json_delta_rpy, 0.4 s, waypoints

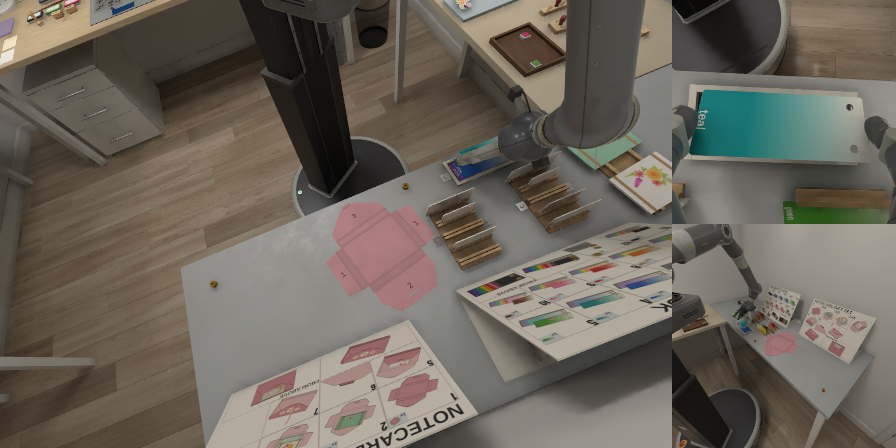R 523 -18 869, -43 30 -85, 56 83 1, 134, tips 0 -81 176, 30 108 169, 0 76 178, -30 110 169. Base. Camera 562 -574 1516, -35 26 -90, 81 57 -16

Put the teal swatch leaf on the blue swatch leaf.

{"arm": {"position": {"x": -1.0, "y": 1.5, "z": -14.7}, "rotation": {"roll": 1.9, "pitch": 2.4, "yaw": -0.3}, "grip": 0.78, "thumb": {"thumb_x": 0.0, "thumb_y": 3.9, "thumb_z": 0.5}, "index": {"index_x": 0.0, "index_y": 0.6, "index_z": -0.3}, "middle": {"middle_x": 0.0, "middle_y": -5.5, "middle_z": 1.0}, "ring": {"ring_x": 0.0, "ring_y": -0.4, "ring_z": 0.2}}, "base": {"forward": 0.2, "left": 0.0, "turn_left": 0.0}}
